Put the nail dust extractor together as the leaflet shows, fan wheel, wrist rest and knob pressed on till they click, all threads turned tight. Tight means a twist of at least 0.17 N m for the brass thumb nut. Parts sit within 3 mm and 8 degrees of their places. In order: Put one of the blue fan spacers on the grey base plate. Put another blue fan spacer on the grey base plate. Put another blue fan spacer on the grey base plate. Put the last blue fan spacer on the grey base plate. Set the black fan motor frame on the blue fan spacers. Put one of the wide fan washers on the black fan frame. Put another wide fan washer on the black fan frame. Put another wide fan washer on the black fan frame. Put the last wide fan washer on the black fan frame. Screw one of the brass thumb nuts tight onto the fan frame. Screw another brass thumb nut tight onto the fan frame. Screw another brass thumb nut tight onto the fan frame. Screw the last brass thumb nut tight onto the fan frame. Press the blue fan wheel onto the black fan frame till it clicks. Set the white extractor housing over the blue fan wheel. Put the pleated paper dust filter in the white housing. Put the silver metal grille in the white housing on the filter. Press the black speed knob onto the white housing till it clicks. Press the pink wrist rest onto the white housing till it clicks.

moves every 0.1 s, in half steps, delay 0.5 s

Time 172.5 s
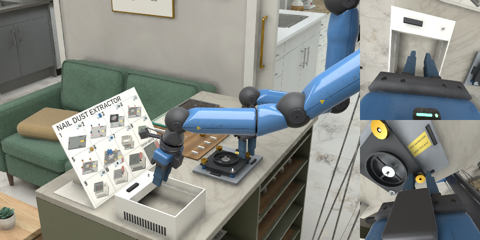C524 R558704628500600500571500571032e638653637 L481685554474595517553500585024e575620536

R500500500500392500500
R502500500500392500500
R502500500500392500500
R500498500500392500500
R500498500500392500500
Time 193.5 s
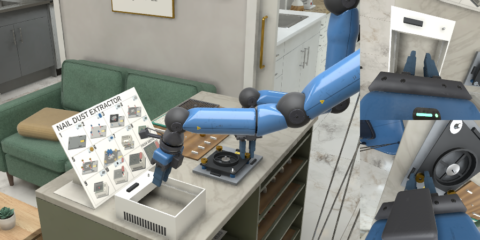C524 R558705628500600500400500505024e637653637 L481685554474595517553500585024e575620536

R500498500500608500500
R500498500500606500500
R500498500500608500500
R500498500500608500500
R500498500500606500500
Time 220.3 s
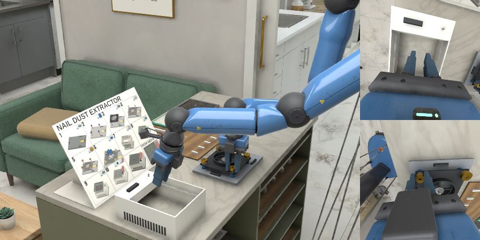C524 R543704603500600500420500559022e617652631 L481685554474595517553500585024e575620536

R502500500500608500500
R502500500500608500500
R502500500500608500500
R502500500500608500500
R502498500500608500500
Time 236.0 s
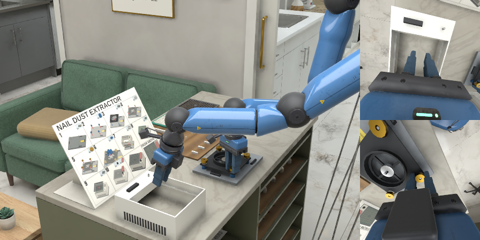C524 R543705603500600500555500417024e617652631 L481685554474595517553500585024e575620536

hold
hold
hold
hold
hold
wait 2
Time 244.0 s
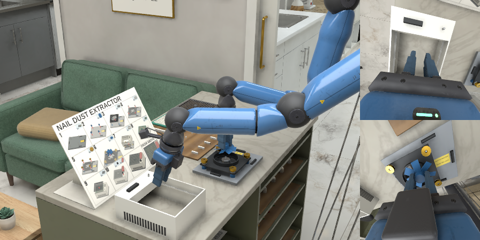C524 R538695626500600500572500569026e616652635 L481685554474595517553500585024e575620536

hold
hold
hold
hold
R502514500
R504526500
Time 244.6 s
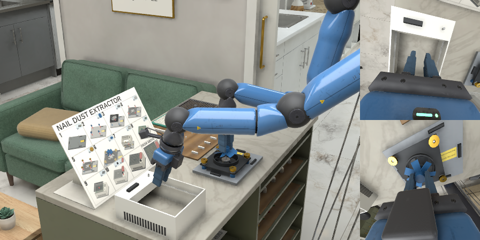C524 R538695623500600500571500571026e616652634 L481685554474595517553500585024e575620536

R504528502
R502522502
R500514500498500500500
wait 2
R500508500
R500516500
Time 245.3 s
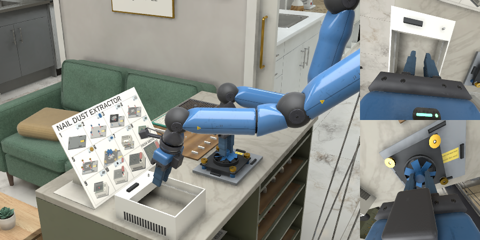C524 R538700624500600500571500571026e617652634 L481685554474595517553500585024e575620536

R500522500
R500528500
R502528500
hold
hold
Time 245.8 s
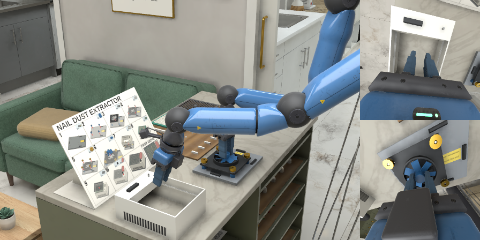C524 R538701623500600500571500571026e617652634 L481685554474595517553500585024e575619536

R502520500
R502510500
R502502500
R502496500
R502494498
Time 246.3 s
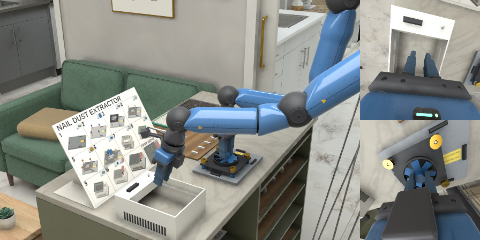C524 R538701624499600500571501571026e617652634 L481685554474595517553500585024e575619536

hold
hold
R500496500
R500498500500500500514
hold
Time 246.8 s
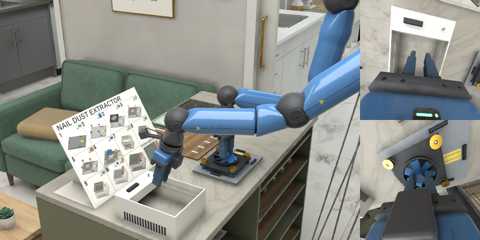C524 R538701623500600500571500571026e617652634 L480686554474595517553500585024e575620536

hold
hold
hold
hold
R502500500
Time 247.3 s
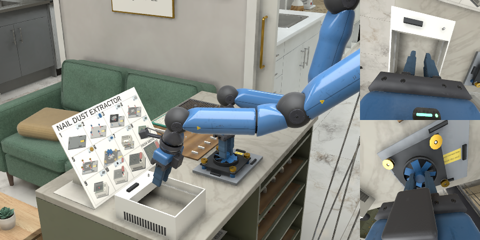C524 R538701624500600500571500571026e617652634 L481685554474595517553500585024e575620536

hold
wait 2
R500486500 L510502519
R502472504 L520504540
R514470523 L527506562
R530476546 L534508573
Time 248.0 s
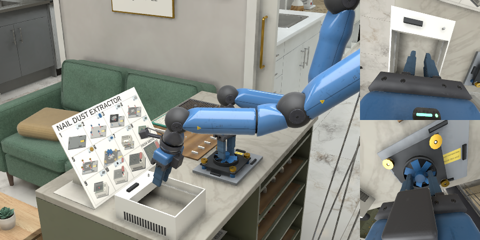C524 R538701623500600500571500571040e617652634 L481685554474595517553500585024e575620536

R540488567 L532508567
R549502582 L524504550
R552508586 L513502529
R550508586 L505502512
R550508586 L502502504500500500500
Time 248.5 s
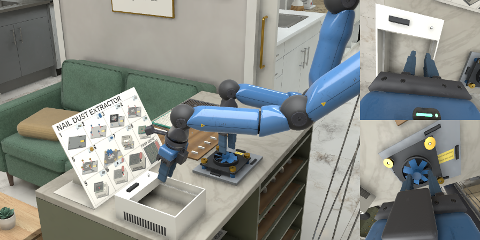C524 R541695629500600500571501571040e620652635 L486687566474595517553500585024e580624542

R550508586
R552508586
R552508588 L500498500
R550508588
R552508588
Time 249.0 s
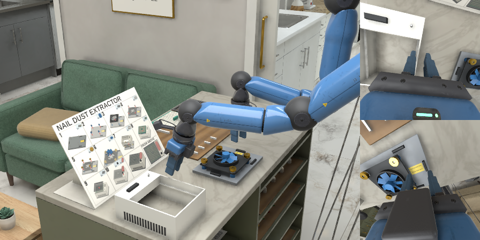C524 R555697652500600499571501571040e632653636 L490688574474595516553500585024e583626545

R552508588
R550508588
R550508586
R547508582
R538506567
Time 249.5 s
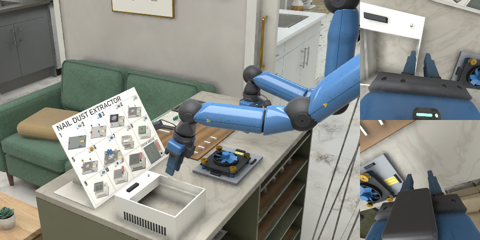C524 R569699676499600499571501571040e636653633 L490688574474595517553500585024e583626545

R526504546
R512502523
R505500508
hold
hold
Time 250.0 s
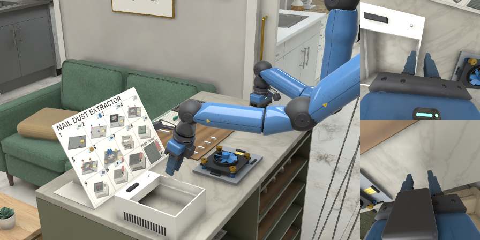C524 R582701698499600499571501571040e631653636 L490688574474595517553500585024e583626545

L499514494
L499530490
L499536494
L500534498
L502530498
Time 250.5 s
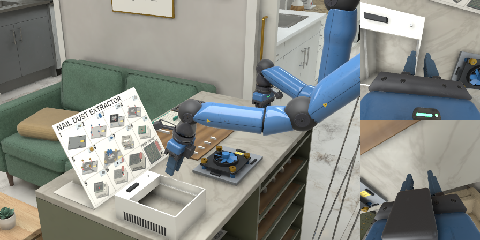C524 R584701701500600500571500571040e631653637 L490688574474595517553500585024e583626545

L502524500
L500512500
hold
hold
L500500500500500500476
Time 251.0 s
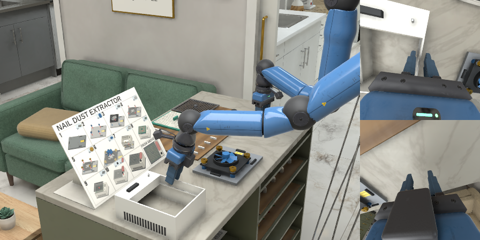C524 R584701701500600500571500571040e631653637 L490697572474595517553500585024e581625545

hold
hold
hold
hold
hold
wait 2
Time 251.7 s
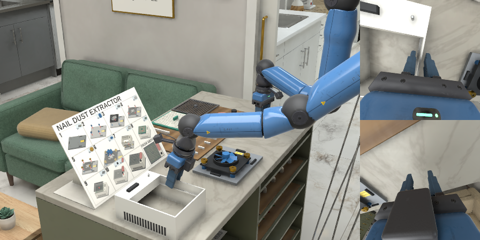C524 R584701701500600500571500571040e631653637 L490699572474595517553500585021e581624545

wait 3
L500498500
hold
hold
L500488500
L500478500
L498468498
L502464502498502502500
L523458514498514502500
L545460528498528500500
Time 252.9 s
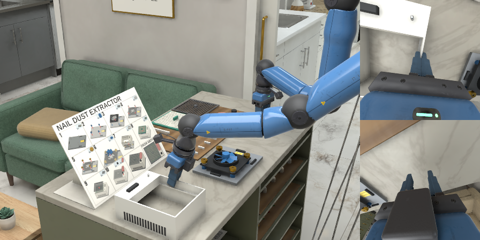C524 R584701701500600500571500571040e631653637 L490698572474595517553499585003e581625545

L558470539498534500500
L564478547498534502500
L566482546500534502500
L564482547500534500500
L562482543500534500500
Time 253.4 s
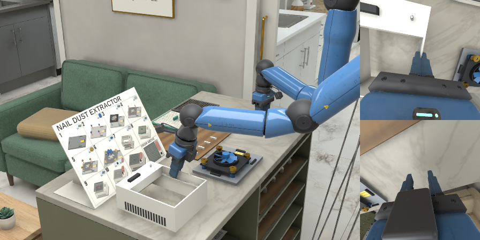C524 R584701701500600500571500571040e631653637 L494689575476595520562499579003e586629544

L562482541500534500500
L562482541500534502500
L560480539498534502500
L560482539498534500500
L557482537500534500500
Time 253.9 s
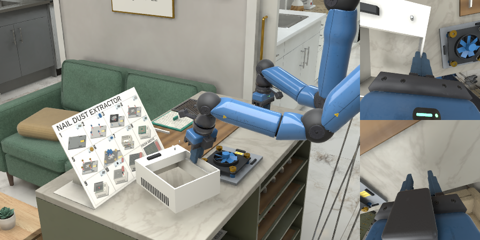C524 R584701701500600500571500571040e631653637 L512684588484595526584499554003e597637546

L557484535500534502500
L555486533500534502500
L553492532500534502500
L553496534500534502500
L551498534500534500500
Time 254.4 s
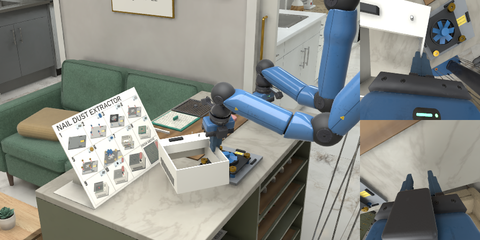C524 R584701701500600500571500571040e631653637 L529679599494595530597499524003e603640549

L547496532500534502500
L545496530500532502500
L545496530502532502500
L543498528502534502500
L541498529500534502500
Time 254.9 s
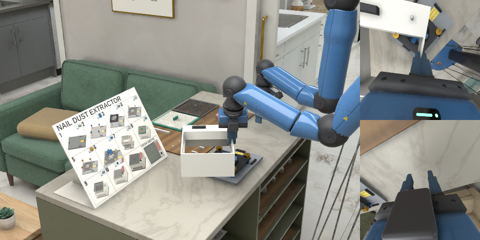C524 R584701701500600500571500571040e631653637 L544678608504595530599499490003e608642551

L534498527500530500500
L528496522502524502500
L517496515502514502500
L508498505500506502500
hold
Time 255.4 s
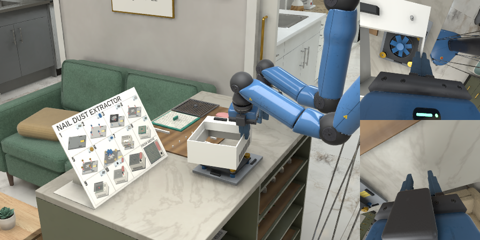C524 R584701701500600500571500571040e631653637 L556678617514595527591499458003e610642555

L502498500502500502500
hold
hold
hold
L500518500
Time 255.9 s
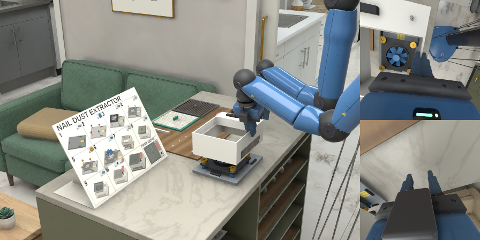C524 R584701701500600500571500571040e631653637 L560678620517595525584499446003e611642557

L500538502502500502500
L500550502
L498550500
L500542498
L500530500
L500520500
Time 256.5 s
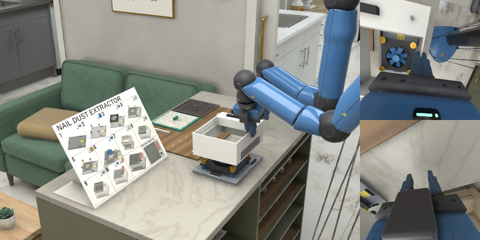C524 R584701701500600500571500571040e631653637 L561681620518595525584499446003e612642557

L500514500
L500508500
L498504502
hold
hold
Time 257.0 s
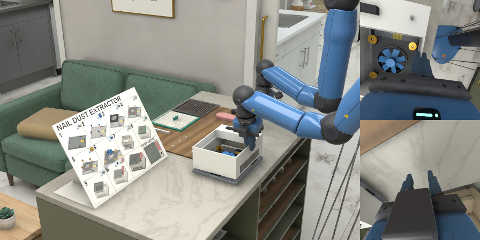C524 R584701701500600500571500571040e631653637 L560693621518595525584499446003e613643556

R498500500 L498502502500500498518
hold
hold
hold
hold
